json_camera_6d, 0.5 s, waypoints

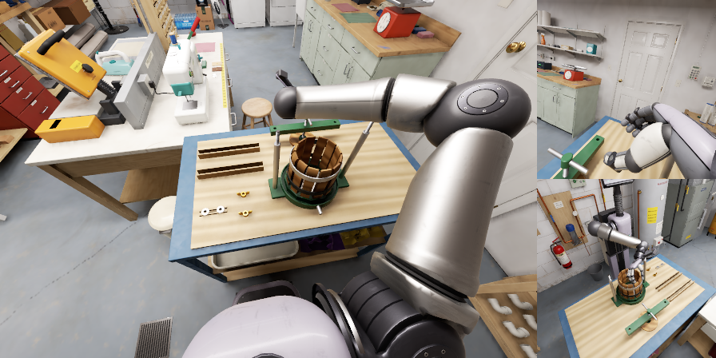R 156 -237 570, 12 -16 98, 95 -26 -16, 44, tips 13 11 105, 18 67 106, 3 67 106, -10 68 102. Base. Head -10 56. Camera 1488, 0 -56 -83
{"arm": {"position": [0.156, -0.237, 0.570], "rotation": [-0.277, -0.953, -0.121, 0.953, -0.257, -0.157], "gripper": 0.044, "thumb": [0.013, 0.011, 0.105], "index": [0.018, 0.067, 0.106], "middle": [0.003, 0.067, 0.106], "ring": [-0.010, 0.068, 0.102]}, "base": [0.000, 0.000, 0.000], "head": [-0.174, 0.973]}

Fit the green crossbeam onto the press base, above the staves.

{"arm": {"position": [0.156, -0.275, 0.732], "rotation": [-0.285, -0.953, -0.106, 0.954, -0.270, -0.133], "gripper": 0.042, "thumb": [0.012, 0.012, 0.105], "index": [0.018, 0.067, 0.106], "middle": [0.003, 0.066, 0.105], "ring": [-0.010, 0.067, 0.102]}, "base": [0.000, 0.000, 0.000], "head": [-0.175, 0.973]}
